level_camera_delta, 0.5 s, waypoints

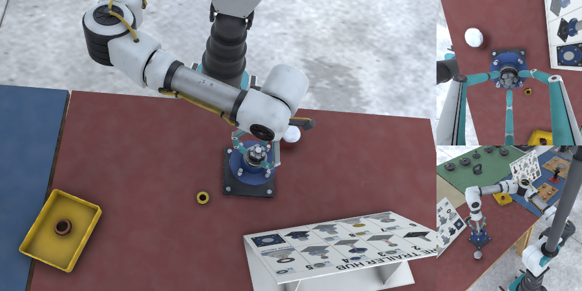R 184 965 422, 1 100 0, -57 0 -82, 51, tips 0 -31 199, 28 16 200, -28 16 199. Base. Camera 1116, 8 91 41, 100 -9 0

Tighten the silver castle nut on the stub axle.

R500500500499373500489t500508500i492496500m506496500 B500500500
